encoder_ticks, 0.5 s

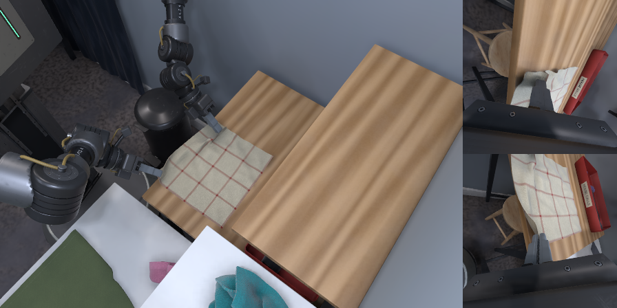R joints 72 -9 -134 104 -45 -76 -75, 425 47 834, 70 31 -65, 71 -14 69, 2. L joints 44 52 -96 109 8 -49 -11, 510 269 817, 69 -13 -71, 70 -13 70, 0. Torso joints 823. Base. Camera 858 -269 1842, -23 41 -88, 90 44 -3
2869,1944,527,3232,1531,1184,1193,2,2546,2636,959,3283,2136,1488,1927,0,823,0,0,2048

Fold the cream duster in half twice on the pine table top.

2867,1944,526,3230,1535,1183,1188,3,2534,2644,953,3296,2161,1485,1908,0,824,0,0,2048
